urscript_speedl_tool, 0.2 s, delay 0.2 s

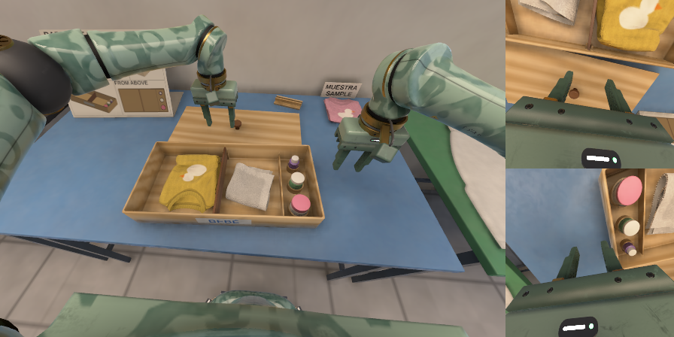R 229 342 260, 0 100 -1, -99 0 10, 41. L -98 357 436, 0 100 0, -99 0 10, 60. Base. Head 4 54. Camera 486, 0 81 59, 100 0 0

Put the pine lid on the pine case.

speedl(in_tool([0.000, 0.000, 0.000, 0.00, 0.00, 0.00]), a=5) # right
rq_move(159) # right
speedl(in_tool([0.000, 0.000, 0.000, 0.00, 0.00, 0.00]), a=5) # left
rq_move(115) # left
set_base([0.093, -0.048, 0.01])
set_head([0.00, 0.00])
